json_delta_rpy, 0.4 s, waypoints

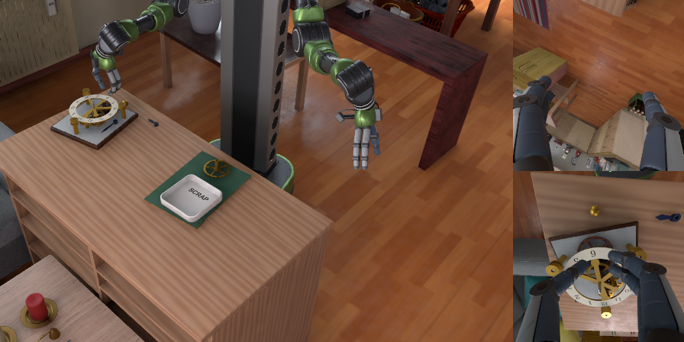R 465 -276 913, 0 0 -100, 11 99 0, 28, tips 0 -23 145, 12 22 147, -12 22 147. L 532 686 1057, 33 34 -88, -94 6 -33, 126, tips 0 75 145, 12 -74 147, -12 -74 147. Base. Camera 1766 919 2073, -68 -31 -67, -46 89 4

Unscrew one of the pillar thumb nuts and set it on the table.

{"right": {"position": {"x": 12.1, "y": -90.7, "z": 0.1}, "rotation": {"roll": -0.2, "pitch": 0.0, "yaw": -28.5}, "thumb": {"thumb_x": 0.0, "thumb_y": 0.0, "thumb_z": -0.1}, "index": {"index_x": 0.0, "index_y": 0.5, "index_z": -0.1}, "middle": {"middle_x": 0.0, "middle_y": 0.1, "middle_z": -0.1}}, "left": {"position": {"x": 0.0, "y": -0.2, "z": 0.1}, "rotation": {"roll": -0.1, "pitch": 0.0, "yaw": 0.0}}}
